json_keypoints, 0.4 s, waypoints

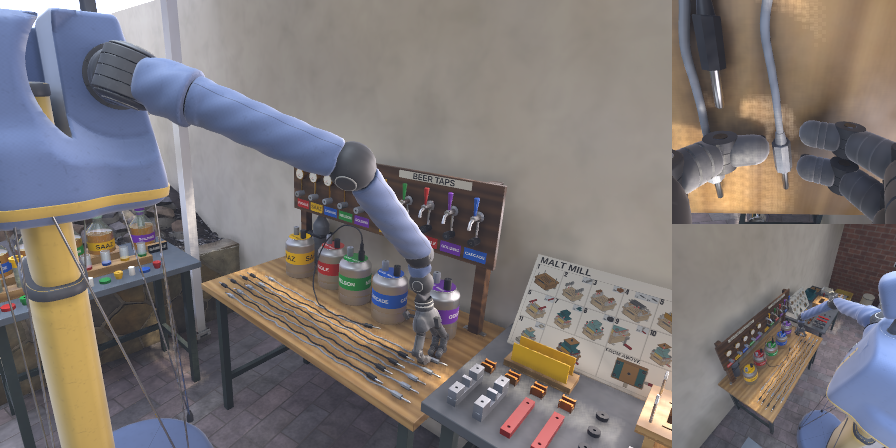R 785 -658 9, 6 -21 -98, 99 10 4, 22, tips 0 -23 158, 15 21 160, -15 22 160. Base. Camera -210 -1355 845, 61 73 -31, 77 -63 2
{"arm": {"points": [777.8, -632.6, 125.9, 763.5, -660.2, 8.0, 805.6, -655.9, 9.5], "thumb": [0.0, -23.3, 158.2], "index": [15.2, 21.3, 160.5], "middle": [-15.2, 21.8, 160.0]}, "base": [0.0, 0.0, 0.000]}

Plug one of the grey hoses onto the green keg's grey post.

{"arm": {"points": [778.2, -632.6, 123.1, 764.1, -659.9, 5.2, 806.2, -655.6, 6.8], "thumb": [0.0, -24.1, 158.7], "index": [15.2, 21.8, 160.0], "middle": [-15.2, 22.4, 159.4]}}
